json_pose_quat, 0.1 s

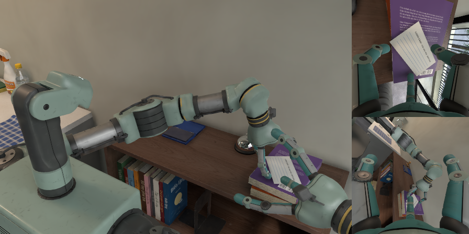R 286 -317 265, 35 93 -7, 90 -31 32, 142, tips 0 -82 147, 71 41 147, -71 41 147. L 565 -253 80, 19 -32 -93, 49 -79 37, 96, tips 0 56 146, 49 -28 147, -48 -27 146. Camera -230 -449 689, 71 49 -51, 56 -83 -2
{"right": {"position": [0.286, -0.317, 0.265], "rotation": [0.293, -0.525, -0.509, -0.616], "gripper": 0.142, "thumb": [0.000, -0.082, 0.147], "index": [0.071, 0.041, 0.147], "middle": [-0.071, 0.041, 0.147]}, "left": {"position": [0.565, -0.253, 0.080], "rotation": [0.183, 0.944, 0.269, 0.050], "gripper": 0.096, "thumb": [0.000, 0.056, 0.146], "index": [0.049, -0.028, 0.147], "middle": [-0.048, -0.027, 0.146]}}

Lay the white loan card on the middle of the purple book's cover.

{"right": {"rotation": [0.292, -0.525, -0.510, -0.616]}, "left": {"position": [0.567, -0.251, 0.089], "rotation": [0.182, 0.942, 0.276, 0.057], "gripper": 0.102, "thumb": [0.000, 0.058, 0.147], "index": [0.051, -0.029, 0.147], "middle": [-0.053, -0.032, 0.147]}}
